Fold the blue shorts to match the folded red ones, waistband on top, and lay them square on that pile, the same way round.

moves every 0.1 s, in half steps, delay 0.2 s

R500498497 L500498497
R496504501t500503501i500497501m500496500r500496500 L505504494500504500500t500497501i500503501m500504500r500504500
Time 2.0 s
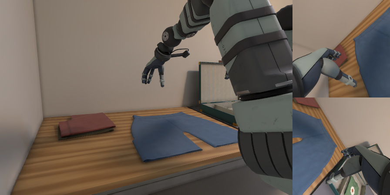C512 R622517471500600500441500581081t513490603i518589604m503590605r489590602e617463394 L514524427500600499559499419080t513510603i518411604m503411605r489410602e539462337

R488512507500498500500t500507501i500493501m500493500r500493500e505498504 L513510490500512500500t500493501i500507501m500507500r500507500
R480518513500496500500t500510501i500490501m500490500r500490500e508500507 L520516487500518500500t500490501i500510501m500510500r500510500
R478520514500494500500t500511500i500490500m500489500r500490500 L523518484500522500500t500489500i500510500m500511500r500510500
R475526517500494500500t500502500i500501500m500499500r500495500 L527522482500524500500t500496501i500501500m500501500r500506500
R472528519501494502500t500512501i500494501m500497500r500495500 L529524482502526499500t500483500i500509500m500505500r500505500
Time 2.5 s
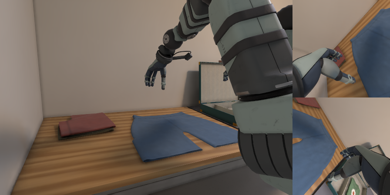C512 R618521475500600500439500579064t513501605i518577606m503578605r490578602e618463395 L519527424500600499547499411063t513499605i518423606m503422605r490422602e537461333

R470530520501494502500t500502500i500498500r500499500 L531526481502528499500t500498500i500502500m500503500r500502500
R469530522500494500500t500503500m500495500r500497500 L531528478500530500500i500503500m500505500r500503500
R468532524502494499500t500499499i500500499 L536528478500532500500t500500499i500502500
R467536526502492499500t500505500i500499500 L537530479500532500500t501484498i500510499m500505499r500501500
R466536524500492500500t501520498i500489500m500494499 L537532476500534500500t500501500i500499500m500501500
